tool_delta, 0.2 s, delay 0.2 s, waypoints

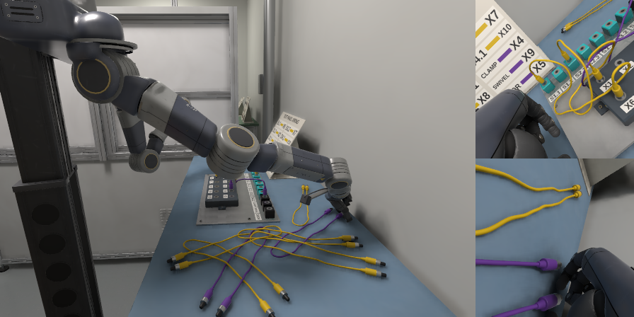R 338 406 764, 50 86 3, -5 0 100, 16, tips 17 25 106, 17 68 107, 6 43 74, -10 40 66, -22 39 60. L -137 287 1158, 0 100 0, -100 0 6, 13, tips 15 -27 125, 15 -66 125, 6 -44 75, -10 -40 66, -22 -39 59. Base. Camera 405, 0 26 96, 100 1 0

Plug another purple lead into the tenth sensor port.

R507494499501500500500t500501500i500501500m500500499r499500500l500500499 L501500500500501500499t500500500i500500500m500500499r500500500l500500500 B500500500
